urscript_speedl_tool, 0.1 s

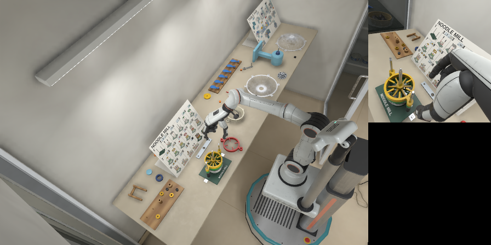R -16 1309 840, -1 95 -31, -100 0 3, 55, tips 21 14 177, 21 119 178, 9 62 105, -14 58 93, -30 56 84. Base. Camera 1527, -13 80 59, 99 16 0

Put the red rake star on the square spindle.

speedl(in_tool([-0.235, -0.055, -0.012, -0.13, 0.07, 0.26]), a=5)
rq_move(177)
set_thumb([0.001, 0.034, 0.000])
set_index([0.000, -0.042, 0.000])
set_middle([0.000, 0.000, 0.000])
set_ring([0.000, 0.000, 0.000])
set_little([0.000, 0.000, 0.000])
set_base([0.000, 0.000, 0.00])
